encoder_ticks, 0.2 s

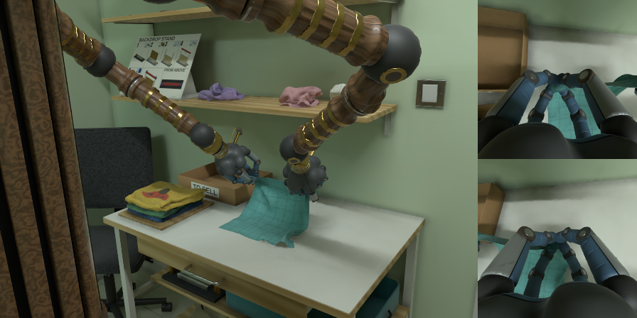R joints 37 73 -129 93 4 -42 -111, 789 -122 133, 70 19 -69, -44 -64 -63, 3, tips 0 -13 175, 10 -4 172, 2 10 173, -9 2 173. L joints 37 72 -128 93 4 -43 -112, 790 114 135, 71 -19 -68, 44 -64 63, 2, tips 0 11 176, 9 1 174, 0 -11 175, -11 -2 175. Torso joints 522. Base. Camera -357 -725 617, 76 59 -28, 61 -79 -4
2467,2879,582,3103,2094,1571,785,3,0,-13,175,10,-4,172,2,10,173,-9,2,173,2464,2869,595,3102,2095,1558,771,2,0,11,176,9,1,174,0,-11,175,-11,-2,175,522,0,0,2048

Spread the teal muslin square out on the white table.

2471,2878,581,3113,2089,1563,787,0,0,1,165,-11,0,158,0,-12,158,11,0,158,2469,2866,593,3111,2088,1551,773,0,0,-5,164,-15,0,157,0,15,157,13,0,157,522,0,0,2048
